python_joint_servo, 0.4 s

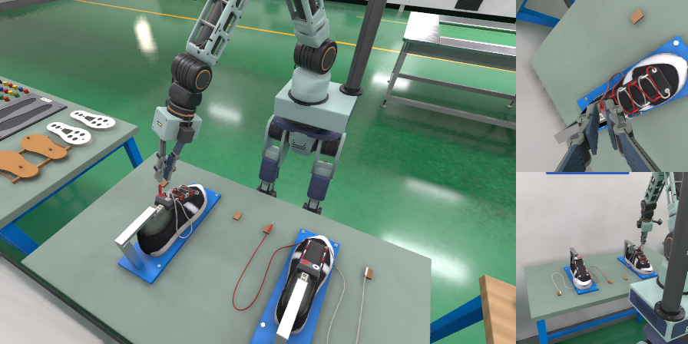R joints 19 28 -2 110 -15 17 103, 565 -230 205, 38 -24 -90, -85 29 -44, 12. Torso joints 432. Base. Camera 892 206 698, -64 -30 -71, -44 90 2
arm.servo_j([0.333, 0.482, -0.036, 1.915, -0.259, 0.302, 1.791])
arm.gripper.move(0.012)
torso.move(0.432)
base.move(0.000, 0.000, 0.000)

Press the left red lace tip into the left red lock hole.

arm.servo_j([0.824, 0.546, 0.392, 1.870, 0.045, 0.346, 1.298])
arm.gripper.move(0.001)
